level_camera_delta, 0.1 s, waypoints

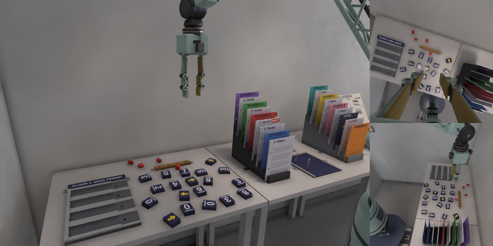R 34 211 1089, 0 100 0, 84 0 54, 59. Base. Camera 639, 0 31 95, 100 0 0

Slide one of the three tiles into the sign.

R500521500 B500500500
